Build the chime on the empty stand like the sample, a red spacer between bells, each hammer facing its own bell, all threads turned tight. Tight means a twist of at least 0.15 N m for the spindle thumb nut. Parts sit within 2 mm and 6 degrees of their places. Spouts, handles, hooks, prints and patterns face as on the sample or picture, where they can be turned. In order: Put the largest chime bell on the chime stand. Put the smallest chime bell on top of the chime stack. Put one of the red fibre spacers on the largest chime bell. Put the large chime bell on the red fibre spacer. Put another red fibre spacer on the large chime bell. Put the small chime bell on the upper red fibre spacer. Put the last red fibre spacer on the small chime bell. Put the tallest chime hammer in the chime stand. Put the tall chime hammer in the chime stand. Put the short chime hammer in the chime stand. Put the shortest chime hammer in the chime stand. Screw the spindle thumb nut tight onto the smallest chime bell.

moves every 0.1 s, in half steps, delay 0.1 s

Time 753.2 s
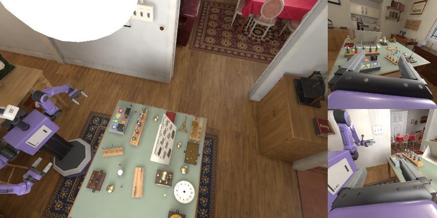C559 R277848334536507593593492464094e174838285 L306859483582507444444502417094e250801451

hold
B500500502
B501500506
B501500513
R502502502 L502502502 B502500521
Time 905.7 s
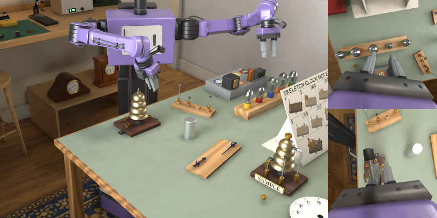C529 R487686629527591530575499434013e410643668 L622673691510596473406500466038e604662778

R376542451502514501500
R388572461502512501500
R406602474500512500500
R427620484500512500500
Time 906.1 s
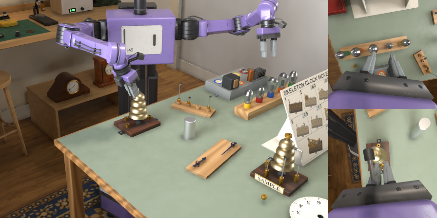C529 R468695621529591529570500429013e397647669 L622673691510596473406500466038e604662778

R450624494500512500500
R467616498500510500500
R482596503499508502500
R490572502499506502500
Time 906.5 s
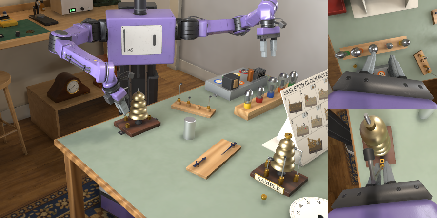C529 R462714621531591527566500425013e390656669 L622673691510596473406500466038e604662778

R496548502
R497530500
hold
hold
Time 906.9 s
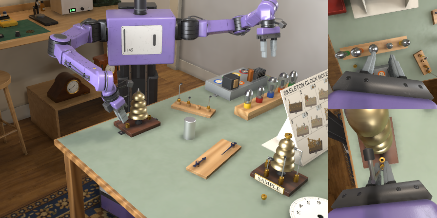C529 R461720621531591526565500424013e389658669 L622673691510596473406500466038e604662778

R500502500
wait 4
R505500504
R509500508
R517500514
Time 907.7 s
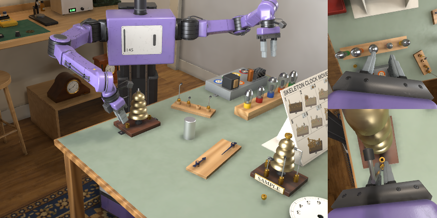C529 R461721621531591526565500424013e389659669 L622673691510596473406500466038e604662778

R521500518
R520500517
R514502512
R506506505
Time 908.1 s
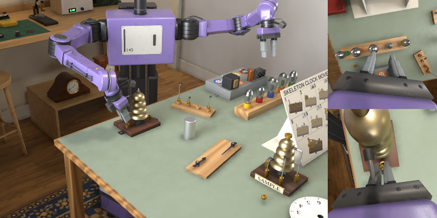C529 R464720623531591526565500424013e390659669 L622673691510596473406500466038e604662778

R503510503
R500514500
R500518500
R500520500
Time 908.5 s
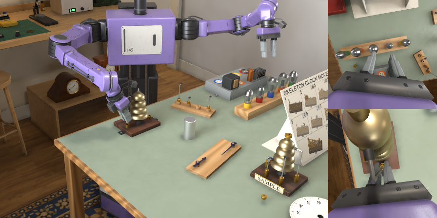C529 R465722624531591526565500424013e390660669 L622673691510596473406500466038e604662778

R500522500
R500528500
R500528500
R500524500
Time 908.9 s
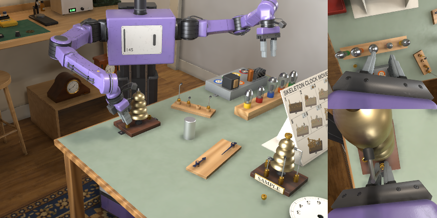C529 R465724624531591526565500424013e390661669 L622673691510596473406500466038e604662778

R500520500
R500516500500500500500
hold
hold
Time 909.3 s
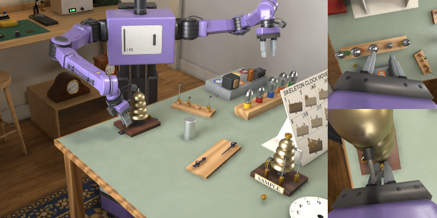C529 R465725624531591526565500424013e390661669 L622673691510596472406500466038e604662778

R500512500
R500508500
R500506500
R500502500500500500521
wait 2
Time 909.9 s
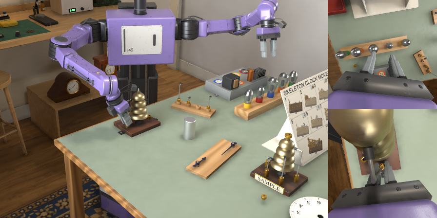C529 R465726624531591526565500424034e390661669 L622673691510596473406500466038e604662778

hold
R497498500
R491494495
R483488486
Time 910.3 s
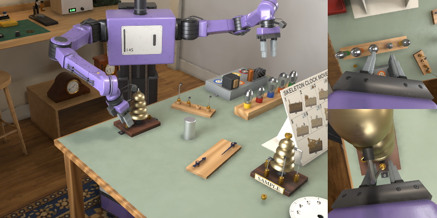C529 R465726624531591526565500424034e390661669 L622673691510596473406500466038e604662778

R477476480
R476460479500498500500
R484434488500494500500
R494410498500492500500
